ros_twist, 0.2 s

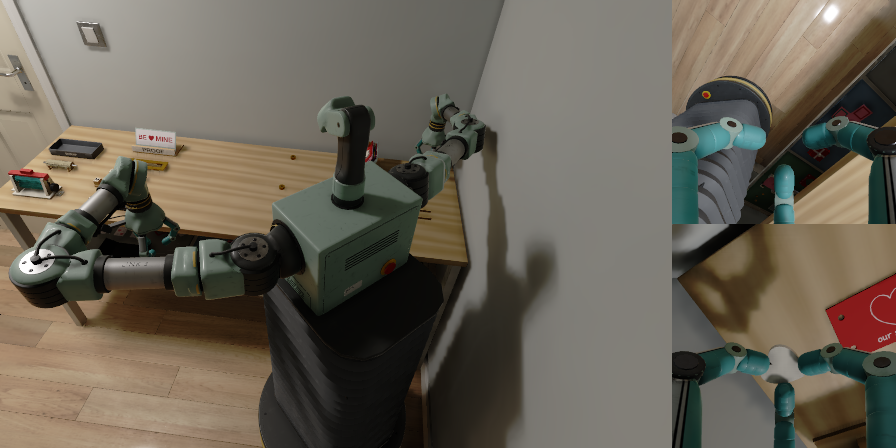R 361 -726 53, 0 0 -100, 21 98 0, 26, tips 0 -22 133, 19 11 132, -16 10 132. L 398 329 166, 0 0 -100, 91 42 0, 36, tips 0 26 132, 22 -13 132, -23 -13 132. Base. Camera -460 440 990, 55 -47 -69, -61 -79 5

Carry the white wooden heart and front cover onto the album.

right_twist: {linear: {x: 0.001, y: -0.001, z: 0.010}, angular: {x: 0.00, y: 0.00, z: 0.00}}
right_gripper: {position: 0.011}
right_thumb: {thumb_x: 0.000, thumb_y: 0.000, thumb_z: 0.000}
right_index: {index_x: 0.000, index_y: 0.000, index_z: 0.000}
right_middle: {middle_x: 0.000, middle_y: 0.000, middle_z: 0.000}
left_twist: {linear: {x: 0.000, y: 0.000, z: 0.000}, angular: {x: 0.00, y: 0.00, z: 0.00}}
left_gripper: {position: 0.036}
left_thumb: {thumb_x: 0.000, thumb_y: 0.000, thumb_z: 0.000}
left_index: {index_x: 0.000, index_y: 0.000, index_z: 0.000}
left_middle: {middle_x: 0.000, middle_y: 0.000, middle_z: 0.000}
cmd_vel: {linear: {x: 0.000, y: 0.000}, angular: {z: 0.00}}
